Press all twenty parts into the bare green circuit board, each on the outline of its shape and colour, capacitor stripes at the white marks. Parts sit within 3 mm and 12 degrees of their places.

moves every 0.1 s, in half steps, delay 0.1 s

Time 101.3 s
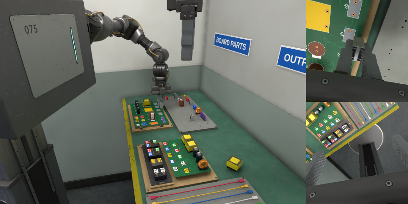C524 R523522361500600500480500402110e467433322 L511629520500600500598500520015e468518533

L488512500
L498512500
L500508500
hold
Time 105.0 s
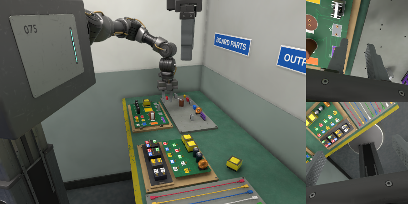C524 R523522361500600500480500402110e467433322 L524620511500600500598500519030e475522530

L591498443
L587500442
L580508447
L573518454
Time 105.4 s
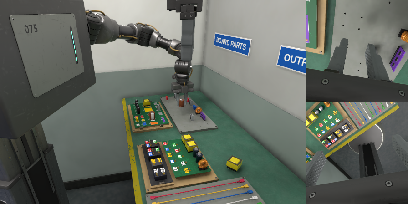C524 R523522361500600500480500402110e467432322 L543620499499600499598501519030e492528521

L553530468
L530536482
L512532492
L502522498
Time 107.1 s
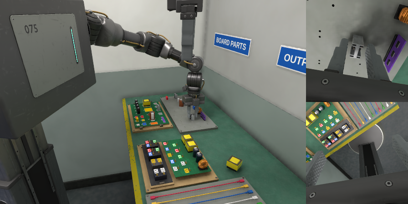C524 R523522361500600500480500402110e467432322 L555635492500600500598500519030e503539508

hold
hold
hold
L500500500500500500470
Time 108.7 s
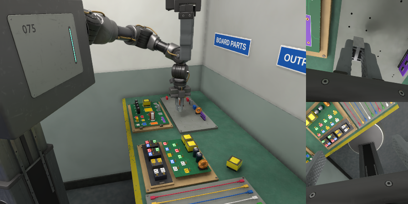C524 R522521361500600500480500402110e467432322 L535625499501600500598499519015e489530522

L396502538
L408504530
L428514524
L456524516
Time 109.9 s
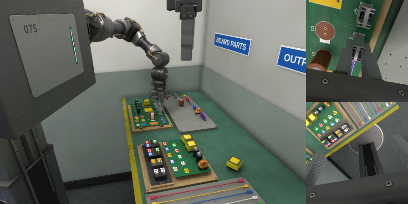C524 R523522361500600500480500402110e467432322 L511631508500600500598500519015e471521532

L502506502
L500510500
L498512500
L500518498
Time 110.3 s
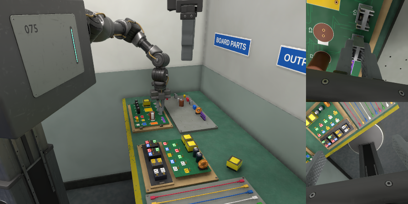C524 R523522361500600500480500402110e467432322 L511633508500600500598500519015e471523531

L500522500
L500528500
L500534500
L500536500
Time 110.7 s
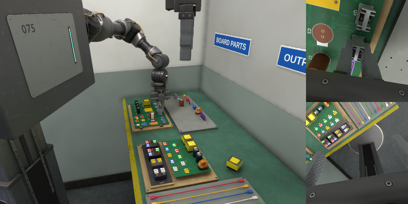C524 R522521360500600500480500402110e468432322 L511634508501600500598499519015e472523531

L500534500
L500520500
L500506500
L500504500
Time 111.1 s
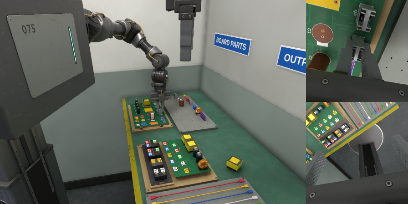C524 R523522360500600500480500402110e468433322 L511634508500600500598500519015e472523531

hold
hold
hold
L500502500500500500510
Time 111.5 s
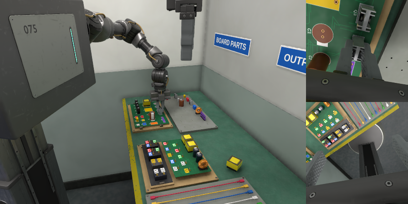C524 R523522361500600500480500402110e467433322 L511634508500600500598500519015e472523531

hold
hold
hold
hold
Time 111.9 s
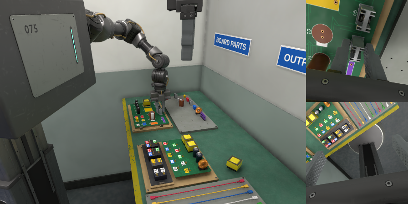C524 R523522361500600500480500402110e467432322 L511634508500600500598500519025e472523531

L500490500
L500474500
L506450499
L517434495500500500493
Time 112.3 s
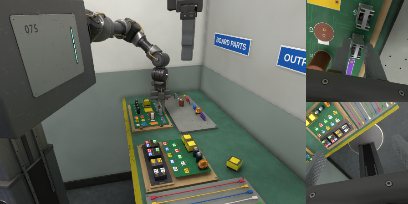C524 R523522361500600500480500402110e467432322 L511631508500600500598500519025e471522532

L548438487
L580454480
L603476474e568534469
L611492474e582538458
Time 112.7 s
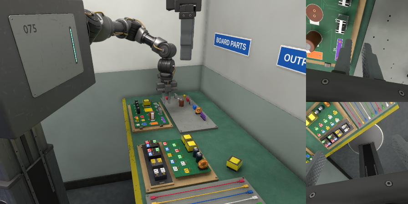C524 R523521361500600500480500402110e467432322 L523619506500600500598500519018e473521531

L614500472e588536449
L610502471
L612500472
L610502471e589518426
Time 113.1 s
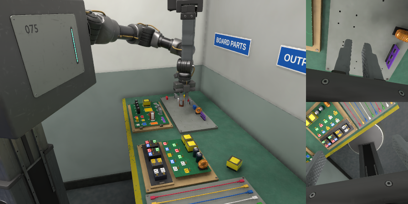C524 R523522361500600500480500402110e467432322 L546619501500600499598500519018e491528521

L605512475e590510418
L596522479
L568538485
L541546490
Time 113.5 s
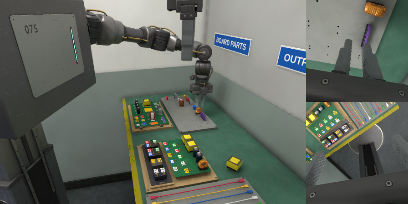C524 R523522361500600500480500402110e467432322 L567622496500600499598501519018e510531505

L517542497
L506528501
L500514502
hold
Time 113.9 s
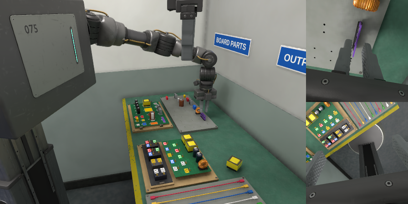C524 R523522361500600500480500402110e467432322 L571629495500600500598500519018e515536496

hold
hold
L498512500
L498522502
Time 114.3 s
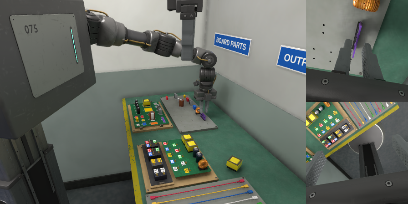C524 R523522361500600500480500402110e467432322 L571630495500600500598500519018e515536496

L498530500
L500530500
L500524498
L500514500
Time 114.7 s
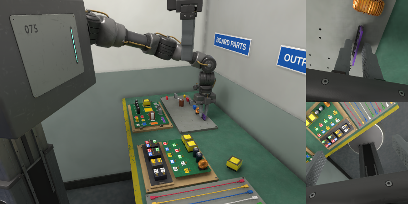C524 R523522361500600500480500402110e467432322 L571636495500600500598500519018e516539493

L500506500
hold
hold
L500500498500498500482
hold
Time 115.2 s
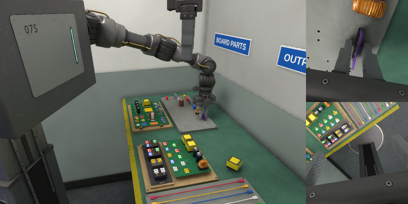C524 R523522361500600500480500402110e467432322 L570637495500600500598500519018e516541492

hold
L500498500
hold
hold
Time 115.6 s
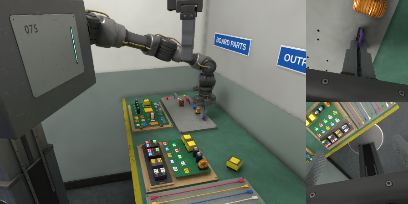C524 R523522361500600500480500402110e467432322 L571637495500600500598500520002e516541492

L500498500
L500488500
L496478499
L474468499
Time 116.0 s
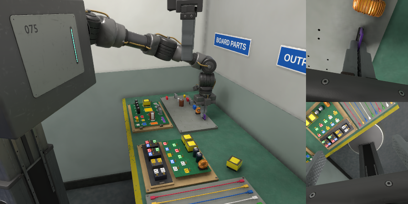C524 R523522361500600500480500402110e467432322 L571636495500600500598500520002e516540492

L445464497
L415472497
L395486495
L383496492
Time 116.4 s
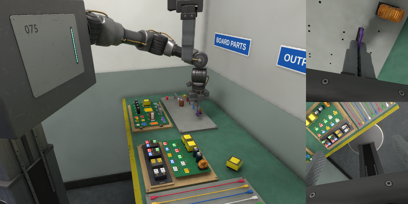C524 R523522361500600500480500402110e467433322 L558630494500600500598499520002e507536506

L384500491e430476565
L382500490500502502500
L384500489
L394502491
